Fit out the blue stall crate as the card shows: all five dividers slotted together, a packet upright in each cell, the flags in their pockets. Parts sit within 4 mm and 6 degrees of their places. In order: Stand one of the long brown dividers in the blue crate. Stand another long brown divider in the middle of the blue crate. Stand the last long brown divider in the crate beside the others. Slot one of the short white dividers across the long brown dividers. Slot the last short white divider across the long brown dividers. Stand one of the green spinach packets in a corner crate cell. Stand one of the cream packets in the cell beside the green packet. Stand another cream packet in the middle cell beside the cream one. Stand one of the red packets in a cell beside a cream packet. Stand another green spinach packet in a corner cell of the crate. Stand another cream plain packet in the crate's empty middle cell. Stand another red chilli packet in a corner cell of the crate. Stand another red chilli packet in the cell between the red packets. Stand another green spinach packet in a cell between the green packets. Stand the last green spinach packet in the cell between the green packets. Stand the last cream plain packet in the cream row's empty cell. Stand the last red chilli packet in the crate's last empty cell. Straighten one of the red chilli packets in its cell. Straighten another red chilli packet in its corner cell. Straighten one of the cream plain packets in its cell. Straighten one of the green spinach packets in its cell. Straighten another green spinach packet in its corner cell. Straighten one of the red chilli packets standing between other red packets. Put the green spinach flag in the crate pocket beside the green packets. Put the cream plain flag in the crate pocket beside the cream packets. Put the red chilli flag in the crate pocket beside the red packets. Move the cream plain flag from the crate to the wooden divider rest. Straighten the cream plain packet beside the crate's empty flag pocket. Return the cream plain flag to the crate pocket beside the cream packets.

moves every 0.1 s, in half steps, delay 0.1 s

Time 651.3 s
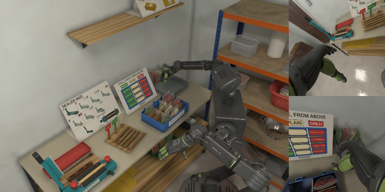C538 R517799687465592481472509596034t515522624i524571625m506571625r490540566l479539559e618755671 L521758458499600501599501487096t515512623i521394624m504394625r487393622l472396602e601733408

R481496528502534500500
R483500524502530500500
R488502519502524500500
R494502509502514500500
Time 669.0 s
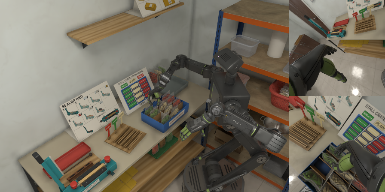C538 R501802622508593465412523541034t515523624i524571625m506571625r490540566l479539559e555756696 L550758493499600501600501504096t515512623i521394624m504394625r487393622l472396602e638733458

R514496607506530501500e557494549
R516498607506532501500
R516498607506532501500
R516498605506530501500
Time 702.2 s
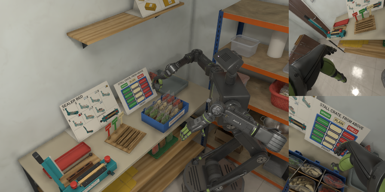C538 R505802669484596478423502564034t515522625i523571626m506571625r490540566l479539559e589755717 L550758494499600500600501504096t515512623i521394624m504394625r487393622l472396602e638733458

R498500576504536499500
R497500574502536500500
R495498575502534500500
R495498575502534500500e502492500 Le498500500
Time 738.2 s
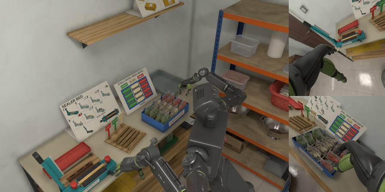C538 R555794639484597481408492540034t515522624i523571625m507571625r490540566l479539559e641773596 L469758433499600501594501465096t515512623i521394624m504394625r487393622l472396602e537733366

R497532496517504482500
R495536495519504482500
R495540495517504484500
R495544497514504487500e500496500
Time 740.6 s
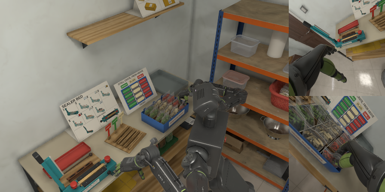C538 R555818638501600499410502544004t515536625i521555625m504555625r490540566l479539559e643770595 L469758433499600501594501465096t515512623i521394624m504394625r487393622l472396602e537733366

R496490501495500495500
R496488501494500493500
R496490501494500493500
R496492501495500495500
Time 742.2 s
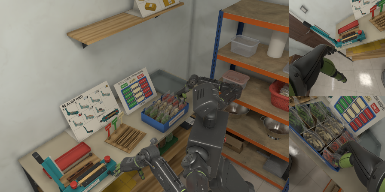C538 R554816639515598486412520543003t515536625i521554625m504555625r490540566l479539559e636765603 L469758433499600501594501465096t515512623i521394624m504394625r487393622l472396602e537733366

R496496503497500495500
R496496503497500495500
R498498500497500495500
R498500498
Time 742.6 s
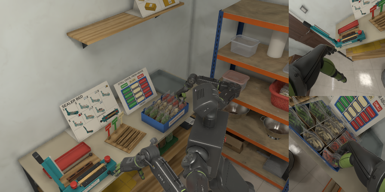C538 R554815639518597484413524543003t515536625i521554625m504555625r490540566l479539559e634764605 L469758433499600501594501465096t515512623i521394624m504394625r487393622l472396602e537733366

R498504500
R498510500
R498516500
hold
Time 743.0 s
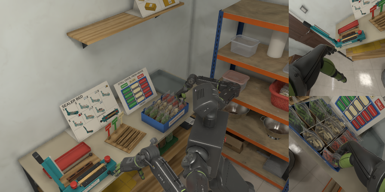C538 R554817639519597483413524543003t515536625i521554625m504555625r490540566l479539559e634764605 L469758433499600501594501465096t515512623i521394624m504394625r487393622l472396602e537733366

hold
hold
Rt500498499i502504500m502502499
Rt500485499i503519501m503518500
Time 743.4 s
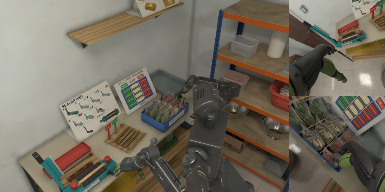C538 R554818639519597483413524543003t515536625i521554625m504555625r490540566l479539559e634764605 L469758433499600501594501465096t515512623i521394624m504394625r487393622l472396602e537733366

Rt500482498i504522500m504521499
R498494498t500488499i501513500m502513500
R498478498t500497500i500502500m500502500e498506500
R498458500498500500500m499497501e498508500
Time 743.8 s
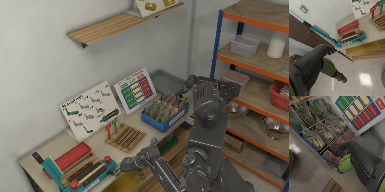C538 R554817639519597483413525543038t515521623i524574625m507574625r490540566l479539559e634764605 L469758433499600501594501465096t515512623i521394624m504394625r487393622l472396602e537733366

R498444500t500502501i499498500
R498442500
R498450498i500499500
R498460498
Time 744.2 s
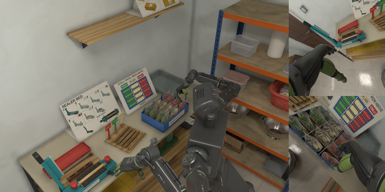C538 R554806639519597483413524543034t515523624i523571625m507571625r490540566l479539559e633764606 L469758433499600501594501465096t515512623i521394624m504394625r487393622l472396602e537733366

R498476500
hold
hold
hold
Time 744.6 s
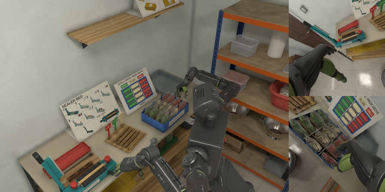C538 R554802639519597483413524542033t515523625i524571625m507571625r490540566l479539559e632764606 L469758433499600501594501465096t515512623i521394624m504394625r487393622l472396602e537733366

hold
R502502498505500505500
R503506495511500512500
R505508495515500515500
R505510493516498517500e533526464
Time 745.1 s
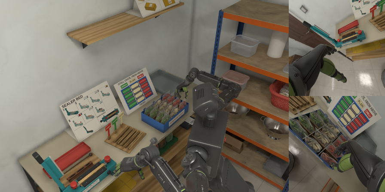C538 R554802639515598487412519543033t515523625i524571625m507571625r490540566l479539559e635765604 L469758433499600501594501465096t515512623i521394624m504394625r487393622l472396602e537733366

R505518495516498517500e531528463
R503530495513500514500e528524466
R502544498506500507500
R498554500
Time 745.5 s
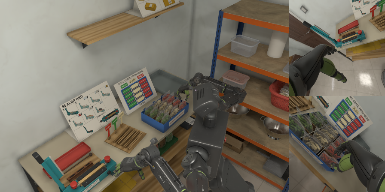C538 R555807638503600498410503544033t515523625i524571625m506571625r490540566l479539559e642770596 L470758433499600501594501465096t515512623i521394624m504394625r487393622l472396602e537733366

R498552500500500500500
R498542500
R500522500
hold
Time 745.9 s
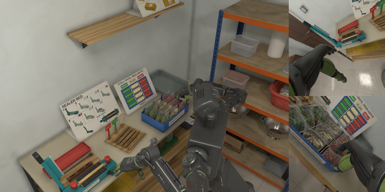C538 R555818638502600499410502544033t515523625i524571625m507571625r490540566l479539559e643771595 L469758433499600501594501465096t515512623i521394624m504394625r487393622l472396602e536733366

hold
hold
Rt500505500i497494500m497495500
R496500501t500519499i498493501m497491501
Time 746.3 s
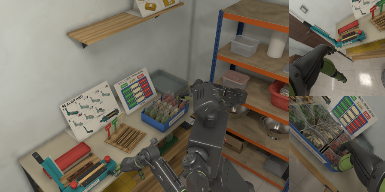C538 R555819638502600499410502544033t515523625i524571625m507571625r490540566l479539559e643771595 L469758433499600501594501465096t515512623i521394624m504394625r487393622l472396602e537733366

Ri499493500m498491500
Ri500492500m500490499
Ri499491499m501489497
Ri499490499
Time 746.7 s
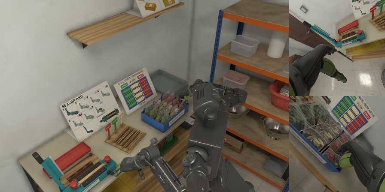C538 R555819638502600499410502544008t515539624i522563626m504561626r490540566l479539559e643771595 L469758433499600501594501465096t515512623i521394624m504394625r487393622l472396602e537733366

Ri499491498
Rm500497499
Rt501503499
hold
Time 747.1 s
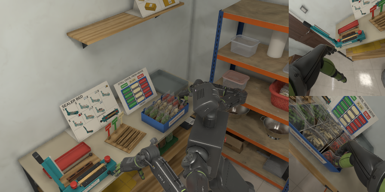C538 R555819638502600499410502544002t514538625i521556625m505554624r490540566l479539559e643771595 L469758433499600501594501465096t515512623i521394624m504394625r487393622l472396602e537733366

hold
R496488501498500498500e493504506
R494480501495502497500
R494484501495502495500
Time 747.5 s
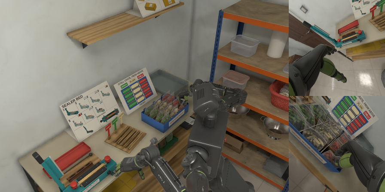C538 R555818638502600498410503544002t515538625i521555625m504554624r490540566l479539559e642771595 L469758433499600501594501465096t515512623i521394624m504394625r487393622l472396602e537733366

R496494501497502495500
R496498503497502495500
R496496503497502495500
R494496501497502496500
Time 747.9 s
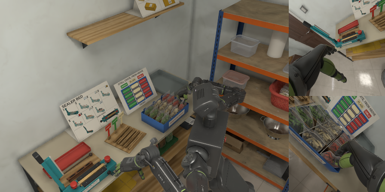C538 R554816639506600495411507545001t515538625i521554625m504554624r490540566l479539559e641770598 L469758433499600501594501465096t515512623i521394624m504394625r487393622l472396602e537733366

R494498501497502496500
R496498501495502495500
R496496501
R496498501498502498500
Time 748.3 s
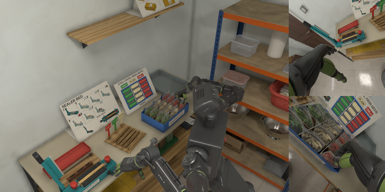C538 R554816639509599492412512546001t515537625i521554625m504554624r490540566l479539559e639768600 L469758433499600501594501465096t515512623i521394624m504394625r487393622l472396602e537733366

R498502500
R498510500500500498500
R498516498
R498512498
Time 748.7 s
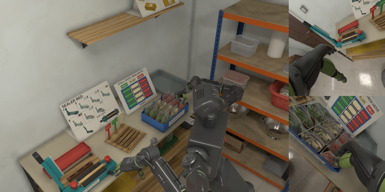C538 R554817639510599491413513547001t515537625i521554625m504554624r490540566l479539559e638768601 L469758433499600501594501465096t515512623i521394624m504394625r487393622l472396602e537733366

hold
hold
hold
R498498500t500490500i503512500m502513501
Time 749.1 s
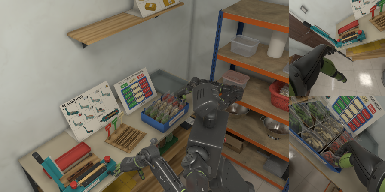C538 R554818639510599491413513547001t515537625i521554625m504554624r490540566l479539559e638768601 L469758433499600501594501465096t515512623i521394624m504394625r487393622l472396602e537733366

Rt500482499i504521500m503522501
Rt500482500m503520501
R498494500t500492500i501508500m501507500
R498476500i499499500m499499500
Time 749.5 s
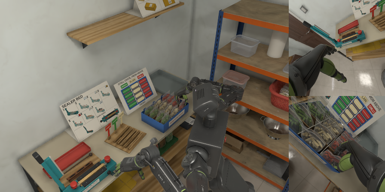C538 R554818639510599491413513547034t515523624i525572625m507573625r490540566l479539559e638768601 L469758433499600501594501465096t515512623i521394624m504394625r487393622l472396602e537733366

R498458498t500502500m499497500e500504500
R498446498e496504503
R498442500e495498505
R498448500e493496508
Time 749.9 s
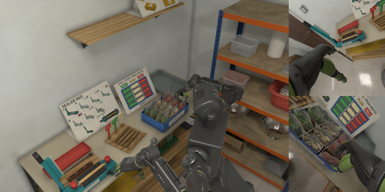C538 R554810639510599491412513547034t515522624i524571625m506572625r490540566l479539559e638768601 L469758433499600501594501465096t515512623i521394624m504394625r487393622l472396602e537733366

R496458501
R498478500
hold
hold
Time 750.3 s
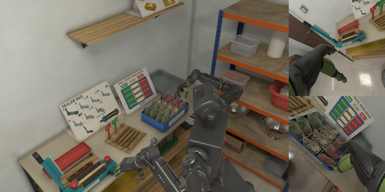C538 R554802639510599491412513547034t515522624i524571625m506571625r490540566l479539559e637767602 L469758433499600501594501465096t515512623i521394624m504394625r487393622l472396602e536733366

hold
hold
R479498517502500502500
R460496533505498505500
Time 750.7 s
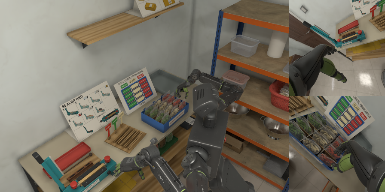C538 R554802639510599491412513547034t515522624i524571625m506571625r490540566l479539559e637767602 L469758433499600501594501465096t515512623i521394624m504394625r487393622l472396602e536733366

R444498546506496507500
R437498552506496507500
R441498551508498507500
R450500543508498507500
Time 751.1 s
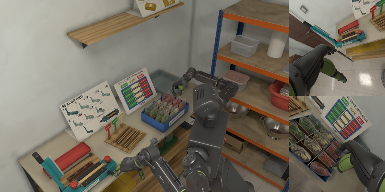C538 R543801648506600494411508545034t515522624i524571625m506571625r490540566l479539559e629764609 L469758433499600501594501465096t515512623i521394624m504394625r487393622l472396602e536733366

R458502535506498507500
R469504527505498505500
R482502514
hold
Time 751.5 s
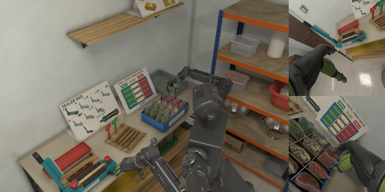C538 R534802657502600498410502544034t515522624i524571625m506571625r490540566l479539559e622761614 L469758433499600501594501465096t515512623i521394624m504394625r487393622l472396602e536733366

hold
hold
hold
hold
